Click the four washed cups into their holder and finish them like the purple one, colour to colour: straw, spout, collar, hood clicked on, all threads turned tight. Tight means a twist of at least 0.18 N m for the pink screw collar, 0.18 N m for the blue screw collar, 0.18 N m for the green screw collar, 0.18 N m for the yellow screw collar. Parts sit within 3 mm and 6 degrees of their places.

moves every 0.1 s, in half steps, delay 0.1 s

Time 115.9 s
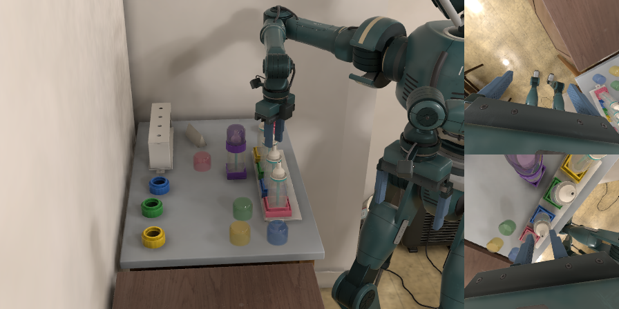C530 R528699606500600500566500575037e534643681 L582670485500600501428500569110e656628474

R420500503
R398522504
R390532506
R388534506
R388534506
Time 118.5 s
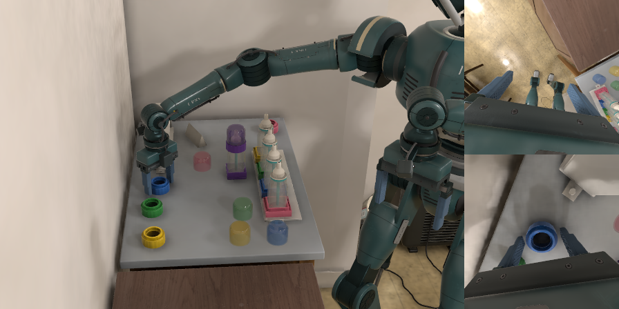C530 R450738609500600500566500575072e515659638 L582670485500600501428500569110e656628474

hold
R500500500
hold
R502490500502498500500
R508474500502492500500
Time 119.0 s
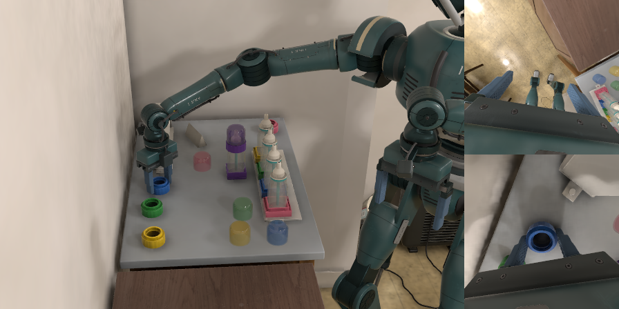C530 R450738610500600500566500575056e515659638 L582670485500600501428500569110e656628474

R524460499500482500496
R552452498500466498500
R578448497500450498500
R596446494500440498500
R606446494500436498500
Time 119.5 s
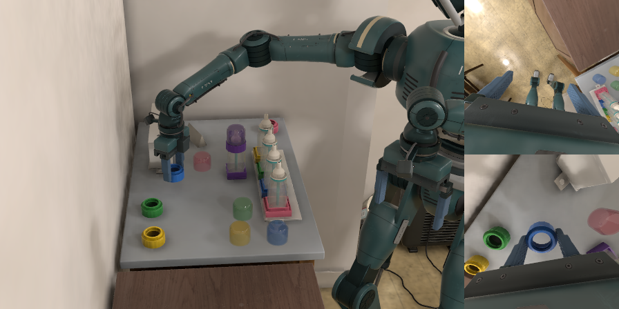C530 R464726609500600501539499592056e518651653 L582670485500600501428500569110e656628474

R608444494500434498500
R610444494500432498500
R610444494500432498500
R610444494502432498500
R608444494502432498500
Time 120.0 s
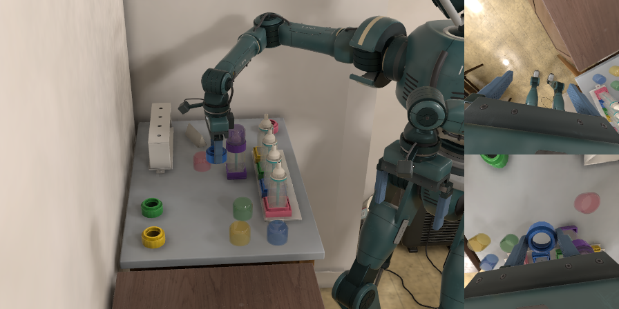C530 R494710608499600500477499597056e527645672 L582670485500600501428500569110e656628474

R608444492500434498500
R608446492500434498500
R602454494502436498500
R588472495502446498500
R564498496500460498500
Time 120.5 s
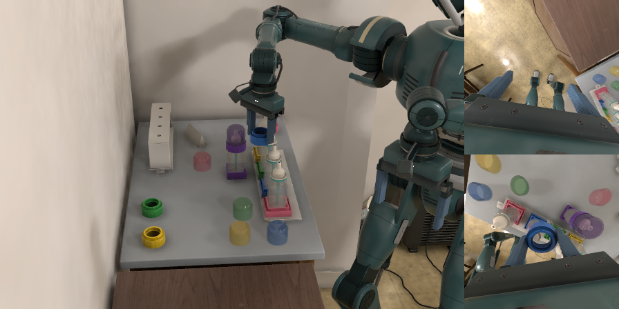C530 R525696606499600501422499563056e534642680 L582670485500600501428500569110e656628474

R536526497500474498500
R516546499500486498500
R504552500500494498500
R500544500
R500522500
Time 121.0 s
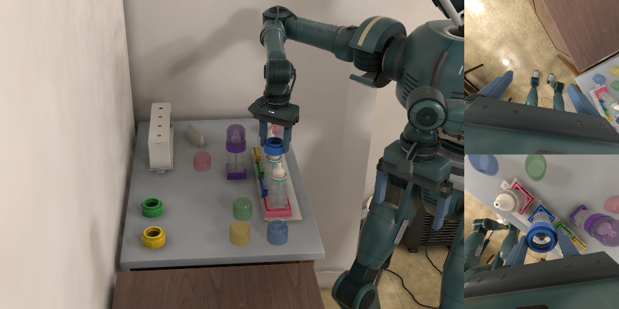C530 R530705606500600501414500552056e534643680 L582670485500600501428500569110e656628474

R500506500
hold
hold
R500508500
R500514500
R500518498
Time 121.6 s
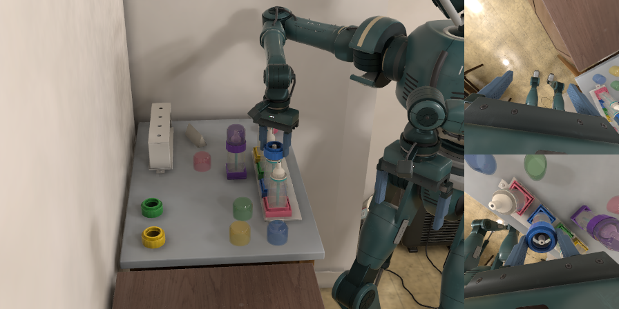C530 R530708606500600500414500552056e534643680 L582670485500600501428500569110e656628474

R500518500
R500518500
R500518500
hold
R500504500
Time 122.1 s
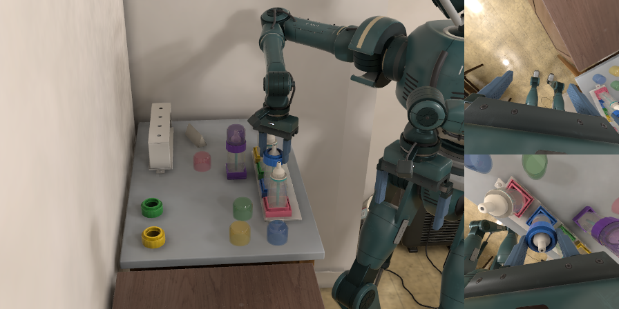C530 R530712606500600500415500552056e533644679 L582670485500600501428500569110e656628474

hold
hold
R500504500500544498500
R500504500500588498500
R500504500500606500500
R500504500500606500500
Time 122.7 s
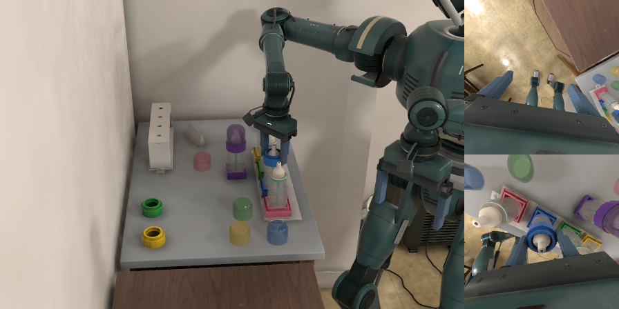C530 R530712606500600500436500577056e533644679 L582670485500600501428500569110e656628474

R500504500500606498500
R500504500500606500500
R500504500500608500500
R500504500498606500500
R500504500498604500500
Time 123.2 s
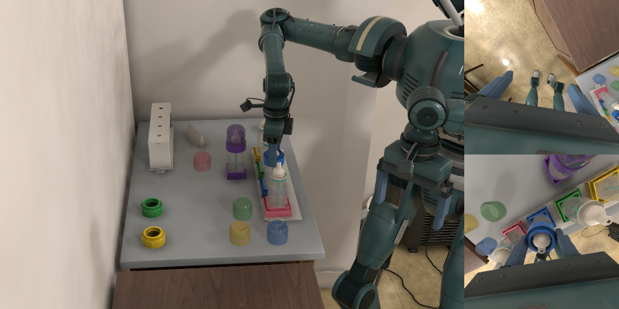C530 R530713606501600501540499592056e533644679 L582670485500600501428500569110e656628474

R500504500498606500500
R500504500500608500500
R500504500500606500500
R500504500498608500500
R500504500498606502500
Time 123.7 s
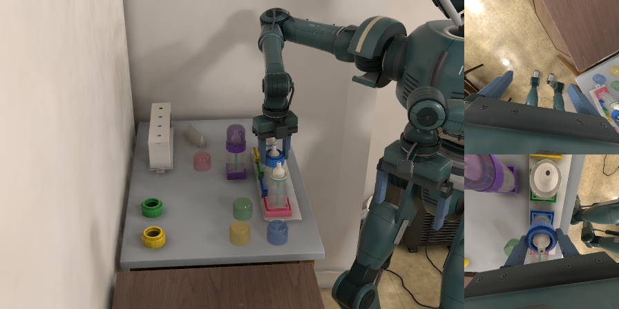C530 R530713606501600501597499526056e532644679 L582670485500600501428500569110e656628474

R500504500500606502500
R500504500500608500500
R500504500500606500500
R500504500500606500500
R500504500500608500500
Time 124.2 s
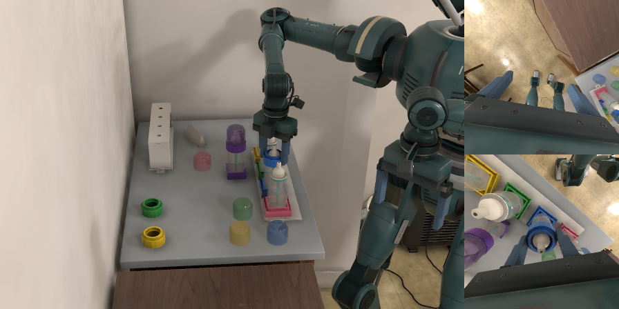C530 R530713606501600500574499433056e533643679 L582670485500600501428500569110e656628474

R500504500500606500500
R500504500500608500500
R500504500500606500500
R500504500500608500500
R500504500500606500500
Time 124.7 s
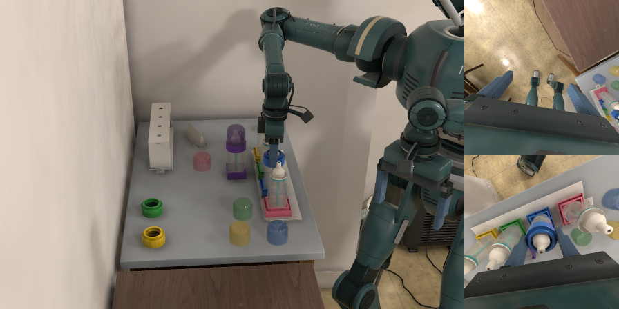C530 R530713606501600500482500402056e533643679 L582670485500600501428500569110e656628474

R500504500500606500500
R500504500500600500500
R500504500500564500500
hold
hold
